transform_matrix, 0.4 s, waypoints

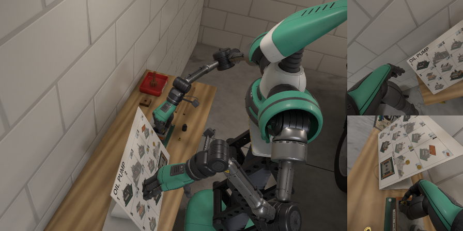R 421 -35 87, -1 -1 -100, 63 77 -1, 0, tips 17 37 123, 16 58 124, 7 44 65, -10 42 58, -22 41 53. L 372 465 342, 0 0 -100, -100 0 0, 96, tips 15 12 123, 21 -106 124, 4 -106 125, -13 -107 122, -28 -104 102. Base. Camera 390 1023 1132, 0 -74 -67, -99 -9 11
right matrix: -0.775 0.632 -0.009 0.421 0.632 0.775 -0.006 -0.035 0.003 -0.010 -1.000 0.087; gripper: 0.000; thumb: 0.017 0.037 0.123; index: 0.016 0.058 0.124; middle: 0.007 0.044 0.065; ring: -0.010 0.042 0.058; little: -0.022 0.041 0.053
left matrix: -0.001 -1.000 0.002 0.372 -1.000 0.001 0.000 0.465 0.000 -0.002 -1.000 0.342; gripper: 0.096; thumb: 0.015 0.012 0.123; index: 0.021 -0.106 0.124; middle: 0.004 -0.106 0.125; ring: -0.013 -0.107 0.122; little: -0.028 -0.104 0.102
base: 0.000 0.000 0.000

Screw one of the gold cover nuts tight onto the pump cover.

right matrix: -0.588 0.809 -0.001 0.423 0.809 0.588 -0.002 -0.035 -0.001 -0.002 -1.000 0.087; gripper: 0.002; thumb: 0.017 0.035 0.123; index: 0.016 0.060 0.124; middle: 0.007 0.043 0.066; ring: -0.009 0.042 0.059; little: -0.022 0.041 0.054
left matrix: -0.001 -1.000 0.001 0.373 -1.000 0.001 0.001 0.466 -0.001 -0.001 -1.000 0.342
